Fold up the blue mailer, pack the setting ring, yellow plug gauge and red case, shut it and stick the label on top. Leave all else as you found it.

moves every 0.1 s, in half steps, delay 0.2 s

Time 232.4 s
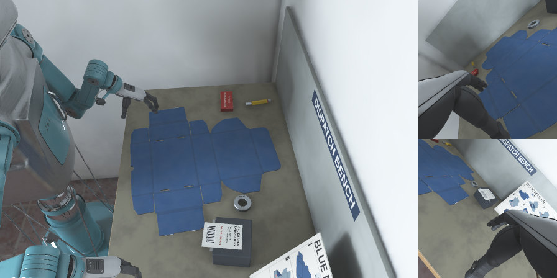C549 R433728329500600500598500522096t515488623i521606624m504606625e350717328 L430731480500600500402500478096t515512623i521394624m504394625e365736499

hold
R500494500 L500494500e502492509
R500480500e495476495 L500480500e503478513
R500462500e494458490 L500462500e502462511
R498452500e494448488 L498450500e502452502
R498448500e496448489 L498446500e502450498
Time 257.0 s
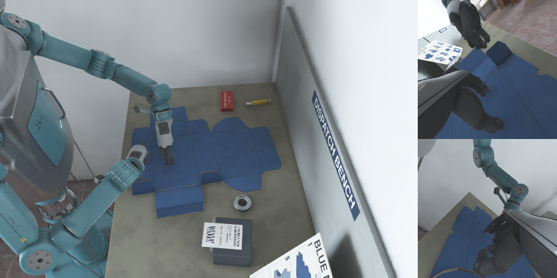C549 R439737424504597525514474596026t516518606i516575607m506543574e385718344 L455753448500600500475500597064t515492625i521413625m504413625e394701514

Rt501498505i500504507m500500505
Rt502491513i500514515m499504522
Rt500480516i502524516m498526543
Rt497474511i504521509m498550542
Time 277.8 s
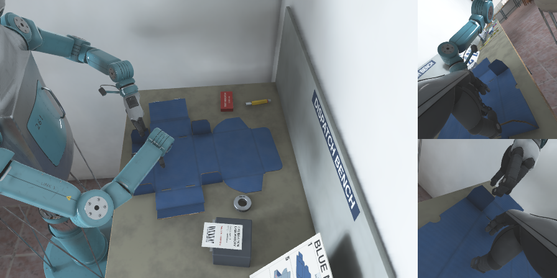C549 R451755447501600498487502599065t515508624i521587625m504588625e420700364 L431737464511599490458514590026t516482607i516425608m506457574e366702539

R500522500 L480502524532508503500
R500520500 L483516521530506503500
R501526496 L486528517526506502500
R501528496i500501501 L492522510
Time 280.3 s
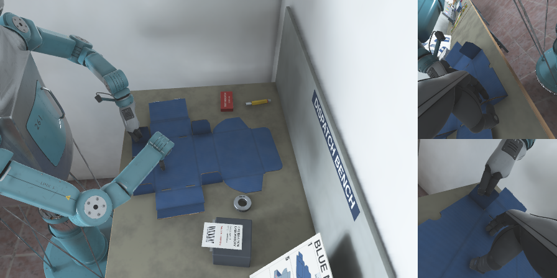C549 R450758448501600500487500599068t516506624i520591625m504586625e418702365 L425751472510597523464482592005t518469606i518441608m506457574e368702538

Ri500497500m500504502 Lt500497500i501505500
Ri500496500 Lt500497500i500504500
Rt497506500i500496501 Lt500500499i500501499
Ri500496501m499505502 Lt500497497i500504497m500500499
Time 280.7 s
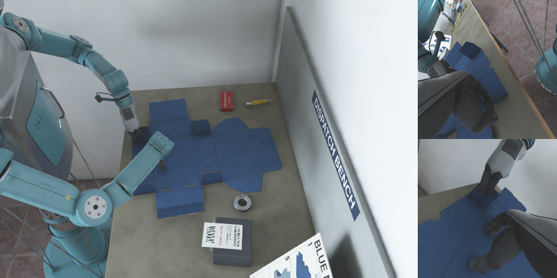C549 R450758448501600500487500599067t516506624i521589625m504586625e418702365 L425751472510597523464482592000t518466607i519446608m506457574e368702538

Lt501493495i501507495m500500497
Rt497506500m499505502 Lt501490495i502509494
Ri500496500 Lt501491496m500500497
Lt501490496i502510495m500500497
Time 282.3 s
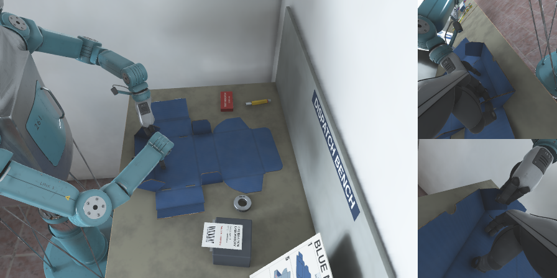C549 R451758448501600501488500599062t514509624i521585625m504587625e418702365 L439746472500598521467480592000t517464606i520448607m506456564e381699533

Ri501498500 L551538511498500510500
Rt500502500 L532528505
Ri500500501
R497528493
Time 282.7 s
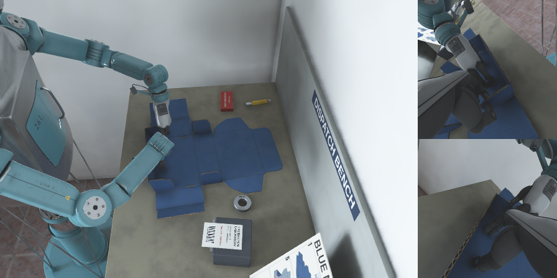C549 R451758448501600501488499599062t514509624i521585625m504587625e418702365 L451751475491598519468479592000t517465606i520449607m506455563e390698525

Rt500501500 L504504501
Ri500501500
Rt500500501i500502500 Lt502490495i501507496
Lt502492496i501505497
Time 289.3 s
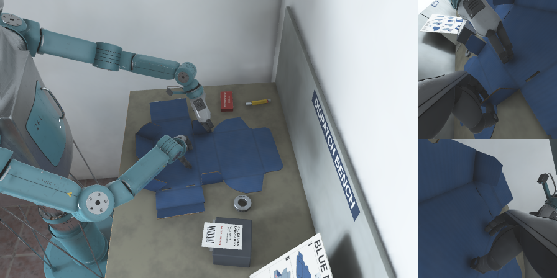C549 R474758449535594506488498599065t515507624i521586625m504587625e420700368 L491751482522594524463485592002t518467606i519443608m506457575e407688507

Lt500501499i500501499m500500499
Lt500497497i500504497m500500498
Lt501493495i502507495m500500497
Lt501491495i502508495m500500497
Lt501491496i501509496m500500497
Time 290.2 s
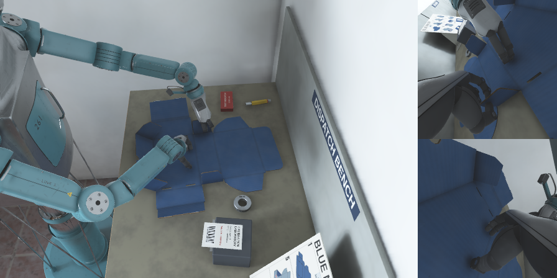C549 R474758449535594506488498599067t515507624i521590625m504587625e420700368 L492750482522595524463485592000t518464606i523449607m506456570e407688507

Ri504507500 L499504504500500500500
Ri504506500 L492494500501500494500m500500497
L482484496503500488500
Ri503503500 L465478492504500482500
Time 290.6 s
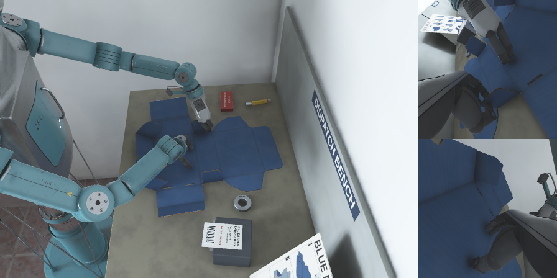C549 R474758449535593506488498599068t515507624i521591625m504587625e420700368 L491751482522595524463485592000t516464606i519448608m506456567e407688507

Ri503502500 L450478487503500478500t503491495m500499498
Ri503501500 L438488484503500476500e432534565
Rt501501500i503500500 L434498483503500476500
Ri503500500 L432512485504500474500
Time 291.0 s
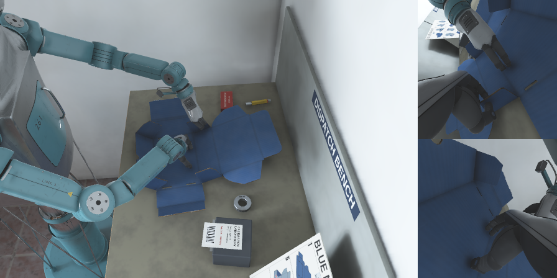C549 R474758449535594506488498599068t515506624i521591625m504587625e420700368 L485746480534590526461488591000t517463606i519448608m506456564e397695519

Ri503499500 L434524485504500474500t502490495i502510494
Rt501502500i503498501 L441534489503500478500
Ri503497501 L451540491504500482500
Rt501503500i503497501 L471530493
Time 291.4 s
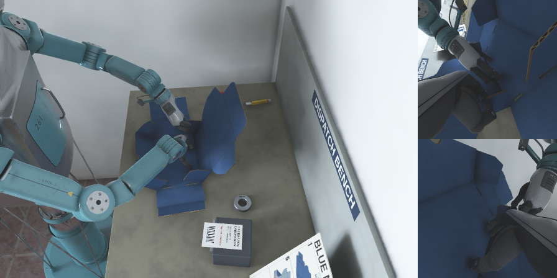C549 R474758449535593506488498599068t515506624i521591625m504587625e420700368 L472747477550582529460493591000t518463606i519448608m506455563e382702528

Rt501502501i503496501 L488516497500498498500
hold
Ri503495501 L500506500
R498526491 Lt501489493i502512492
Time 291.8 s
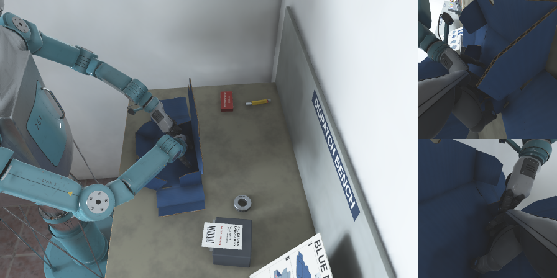C549 R474758450535593506488498599067t515507624i521590625m504587625e420700368 L465751476557576530459496591000t518463606i519448608m506455563e374707528

R496502491t501502500i503495501 Lt503482489i504517487
R490472488491500502500i503494501 Lt503481487i504519485
R478436479t500500499i502493501 L500508502t503480487
R466414470t499499500i499499500e510478439 L499512504
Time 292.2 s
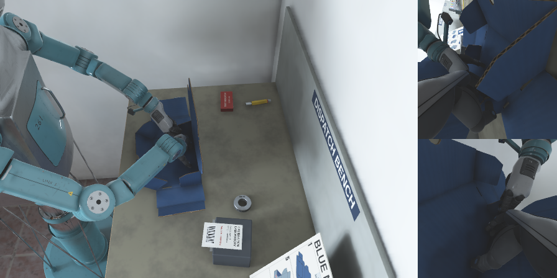C549 R474758449535594504488500599066t515508625i522590625m504587625e420700368 L465751475557577529459496591000t518462606i519449608m506455563e374707528

R459416464500508502500i497502500 L499514504
R459426462501516504500i498503499 L502514502
R467446466503524507500 L501514504
R476468470504530509500
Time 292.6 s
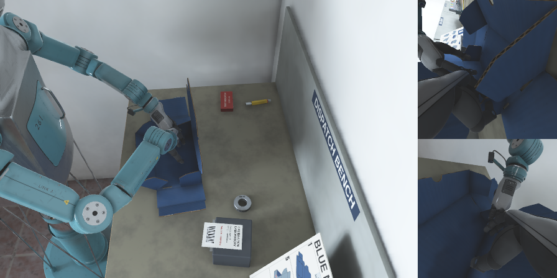C549 R467742443534594502491501600063t515508625i523584626m504587625e421697356 L465751475557576529459496591000t518462606i519449608m506455563e373707528

R481482475506534510500
R483490476506536510500
R485494476506536510500
R489496477505536507500
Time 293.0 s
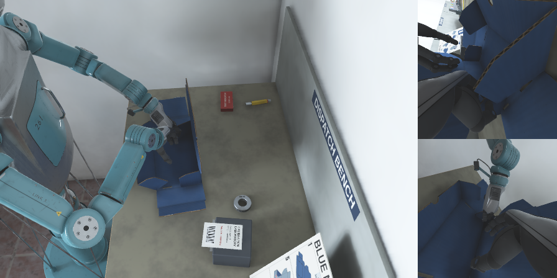C549 R461734436529596498511498599064t515507625i522586625m504587625e418698348 L465752475558576529459496591000t518462606i519449608m506455563e373707528

R488496479505534507500
R486498478504534509500
R488498479506534510500
R488496479506536510500
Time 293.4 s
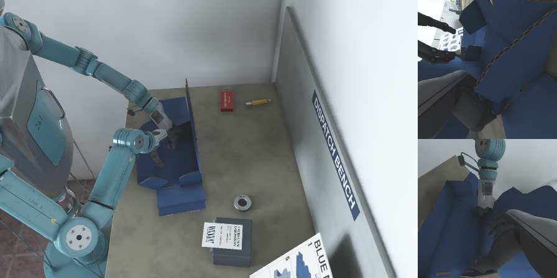C549 R457732431523597496537495593064t515507625i522586625m504587625e413701345 L465752475558576529459496591000t518462606i519449608m506455563e373707528

R488496479505536507500
R486498478505534507500
R488498479504534509500
R488498479504534509500
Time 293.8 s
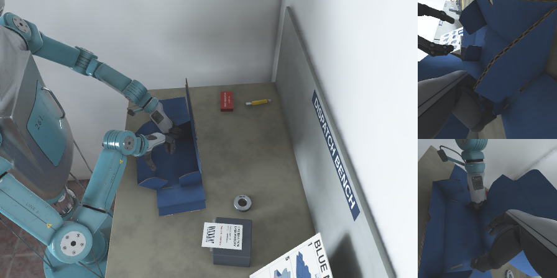C549 R454732427515599495560495580064t515507625i522586625m504587625e409705344 L465752475558576529459496591000t518462606i519449608m506455563e373707528

R486498478505534507500
R487498477506536508500
R486500478506536510500
R486504478504534509500
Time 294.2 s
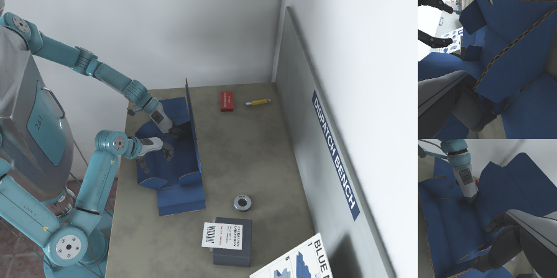C549 R451731422508600496579496562064t515507625i522586625m504587625e405708344 L465752475558576529459496591000t518462606i519449608m506455563e373707528

R484520480505530507500
R482532482503524505500
R488524489501514504500
R497510497500506502500
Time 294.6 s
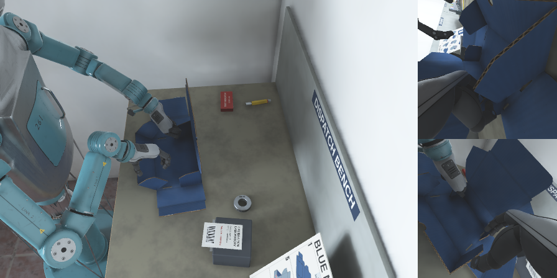C549 R447732417502600499592499540064t515507625i522586625m504587625e400711344 L465752475558576529459496591000t518462606i519449608m506455563e373707528

hold
hold
hold
hold
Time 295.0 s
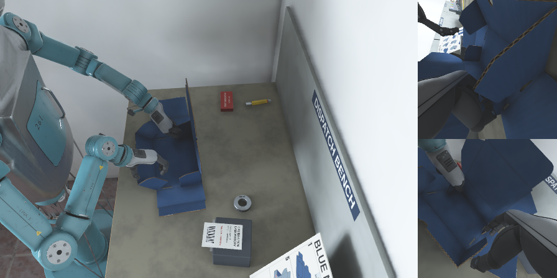C549 R445735416500600500594500534064t515507625i522586625m504587625e397713343 L465752475558576529459496591000t518462606i519449608m506455563e373708528

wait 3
R514508503500500498500
R523516505503502497500
R525516506503502495500
R523510505504500493500
R529500507504500491500
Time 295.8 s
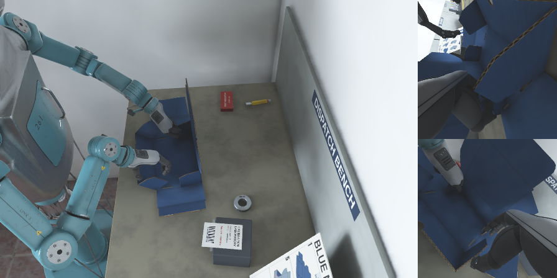C549 R448737416501600500594499533064t515507625i522586625m504587625e397713344 L465752475558576529459496591000t518462606i519449608m506455563e373708528

R536494506502500490500
R541496507502500492500t500500499e520492504 Lt502480487i504520484
R545502508
R545508508500500502500
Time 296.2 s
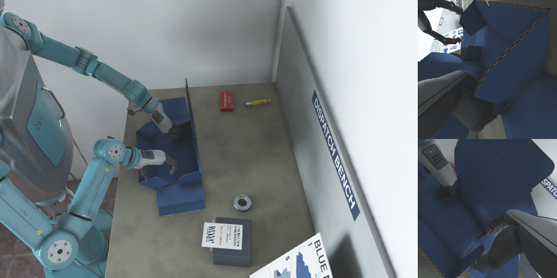C549 R454737417507600503594492533065t515507625i522586625m504587625e398712344 L465752475558576529459496591000t518462606i519449608m506455563e373707528

R543512510499500506500t501502500
R539518509499500506500t501503500
R533520507499500504500
R519520506499502506500t501504501
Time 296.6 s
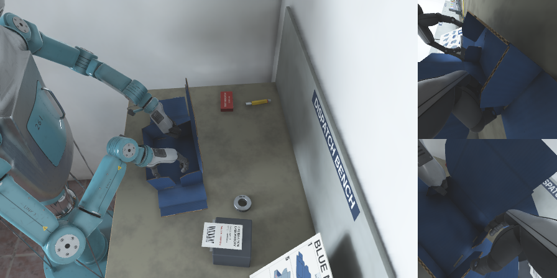C549 R463738419507600503594493533067t515505624i522586625m504587625e403711347 L465752475558576529459496591000t518462606i520449608m506455563e373708528

R506516508496504507500
R500516508497504505500
R499518506499502504500
R498520502500502502500
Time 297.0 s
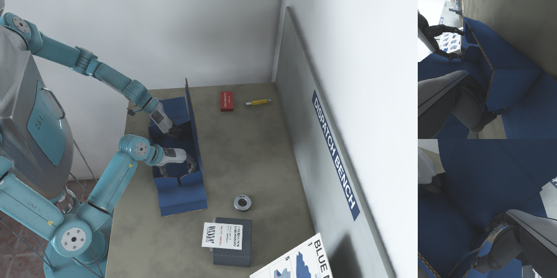C549 R468740420502600501595498532064t515508624i522586625m504587625e407710351 L465752475558576529459496591000t518462606i520449608m506455563e373708528

R498524500t500498500
Rt500497500
hold
Rt501496500
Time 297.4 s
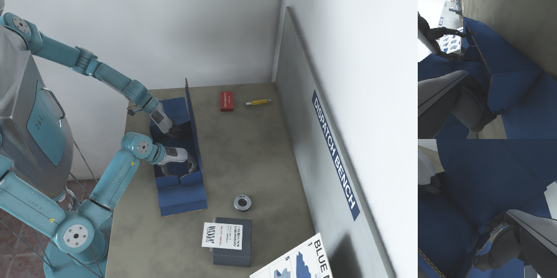C549 R468741421500600501595500530061t515510624i522586625m504586625e407710353 L465752475558576529459496591000t518462606i520449608m506455563e373708528

Rm501501501
Rt501496500 Lt501485491i503516489
Rt501495500 Lt500495498i501506497
Rm501502501 Lt500501500i500499500
hold
Rt500495501m500503501 Lt500502500i499498500
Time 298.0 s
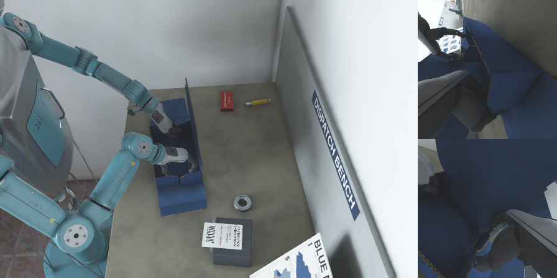C549 R468741421501600501595499530062t515509624i522586625m504585625e407710353 L465752475557576529459496591000t518463606i520449608m506455563e373708528

R492522498t500494501 Lt501503500i500497500
Rm500504501 Lt500506500i499492500m500501502
Rt501494500 Lt499511500i498487500m500501505
Rt501493499 Lt499510500i498486500m500502507
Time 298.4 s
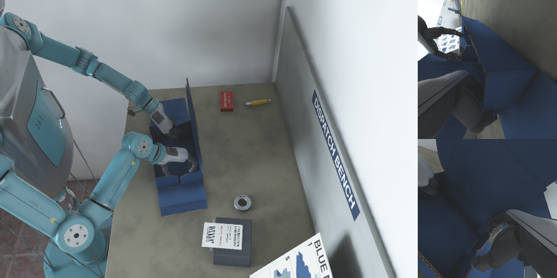C549 R469741422501600501595499530062t515509625i522586625m504586625e407710353 L465753476557577530458495591000t518466606i519446608m506455563e373708528

Lt499509501m500501507
Rm500504501 Lt499503500m500500506
hold
Rt501493500 Lt500499500
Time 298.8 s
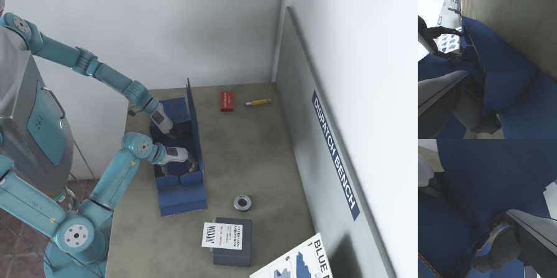C549 R469741422501600501595499530064t515508624i522586625m504586625e407710353 L465753476557577530458495591018t517477607i517431608m506457571e373708528

L502498498m500500501
Rm499504501 L500492498
L496478499
L489462502
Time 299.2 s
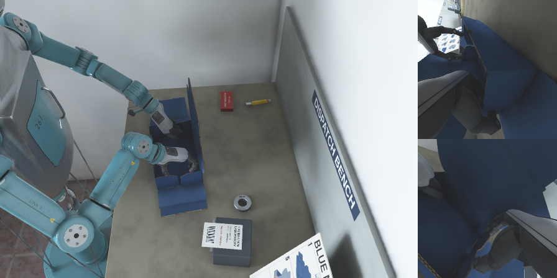C549 R469741422501600501595499530064t515507624i522586625m504587625e407710353 L465753476557577530459495591018t517477607i517430608m506457574e374708528

L480440508
L473426521
L472430543
Rt502494500m501503501 L475446558
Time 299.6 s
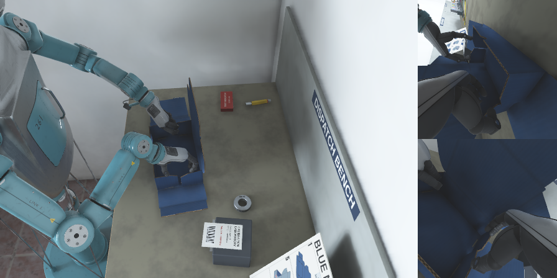C549 R469740422501600501595499530065t515507624i522586625m503587625e407710353 L462743477557577530458495591018t517477607i517430608m506457574e373706531

L486470542
hold
Rt501494500 L502500500
Rm500502502
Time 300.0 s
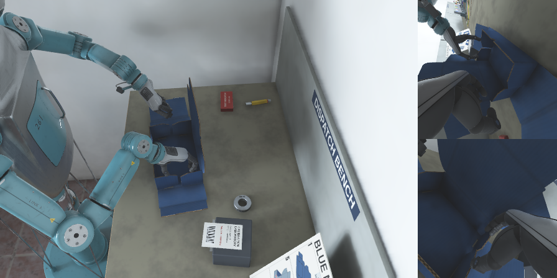C549 R469740422501600501595499530065t516507624i522586625m504587625e407710353 L457733486557577530459496591018t517477607i517430608m506457574e369699541

hold
Rt500494500 L502502500
Rm500503501 Lt500502504i499496506m500500505
Rt500495500 Lt501511513i499485514m499499520
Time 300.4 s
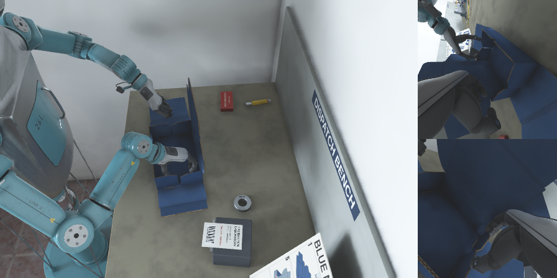C549 R469740422501600501595499530065t516506624i522586625m504586626e407710353 L457733486557577530458495591018t517477607i517430608m506457574e369699541

Lt502524517i501472516m498478542
Rt499495500 Lt498531512i503471509m498445544
Lt498524503i505482501m499446528
Rm500504500 Lt497512499i504493499m500463508
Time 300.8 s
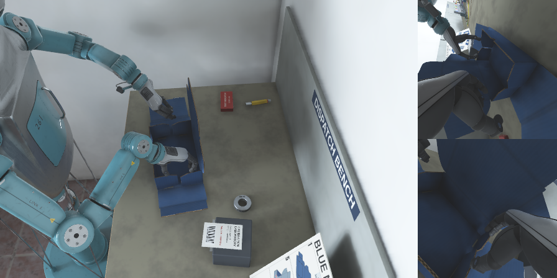C549 R469740422501600501595499530065t516507625i522586625m504586626e407710353 L457733486557577530458495591052t518494623i516407625m505447608e369699541

Lt499505499m500482500
hold
hold
L496502546493508513500t500493502i500502501m500503500
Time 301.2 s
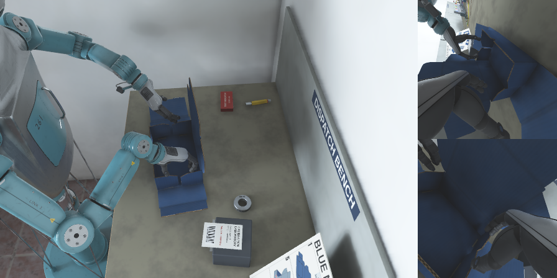C549 R469740422501600501595499530065t515507625i522586625m504587625e407710353 L457733486557577530458495591096t515512623i521394624m504397626e369699541

L491500594486516524500t500488501i500508501m500509499
Rm500502501 L489496621481518529500t500489501i500512501m500511500
Rt501495499 L490496619479516528500t500489500i500510500m500512500
L491498615479516528500t500490500i500506499m500512501
